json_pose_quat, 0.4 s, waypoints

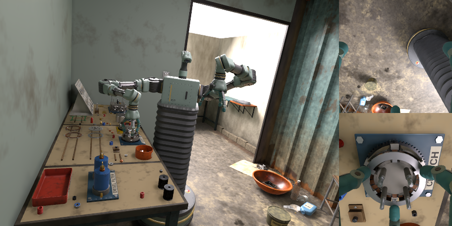R 377 -276 71, 0 1 -100, 9 100 1, 80, tips 0 -49 146, 43 23 146, -41 22 147. L 495 216 343, 0 0 -100, 0 -100 0, 142, tips 0 82 147, 71 -41 147, -71 -41 147. Base. Camera 1654 51 550, -97 -7 -24, -10 99 13
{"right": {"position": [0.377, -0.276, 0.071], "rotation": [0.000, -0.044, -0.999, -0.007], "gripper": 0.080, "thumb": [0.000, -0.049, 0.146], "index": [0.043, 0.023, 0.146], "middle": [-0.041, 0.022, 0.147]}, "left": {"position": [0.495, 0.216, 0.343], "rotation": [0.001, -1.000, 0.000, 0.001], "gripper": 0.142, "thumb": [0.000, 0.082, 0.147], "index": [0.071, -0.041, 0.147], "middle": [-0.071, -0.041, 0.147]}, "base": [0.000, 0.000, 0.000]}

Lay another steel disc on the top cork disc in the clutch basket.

{"right": {"position": [0.378, -0.275, 0.067], "rotation": [-0.002, -0.035, -0.999, -0.004], "gripper": 0.065, "thumb": [0.000, -0.036, 0.144], "index": [0.021, 0.012, 0.141], "middle": [-0.020, 0.011, 0.142]}, "left": {"rotation": [0.000, -1.000, 0.000, 0.002]}}
